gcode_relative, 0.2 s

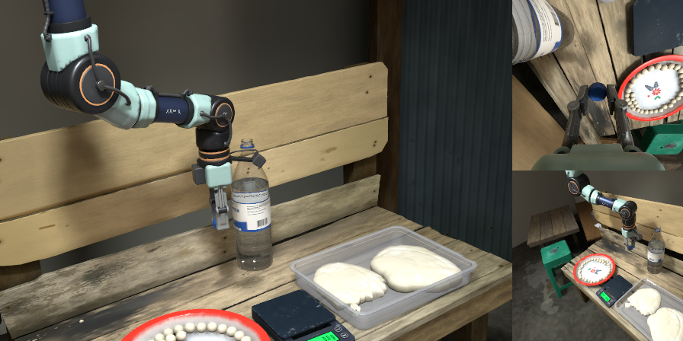R 281 72 182, 0 0 -100, -29 -96 0, 30. Camera -314 -988 742, 51 78 -35, 82 -56 -6

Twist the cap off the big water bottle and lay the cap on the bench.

G91 G1 X-7.9 Y-4.1 Z-47.1 A-0.1 B0.0 C-1.9 S0.3
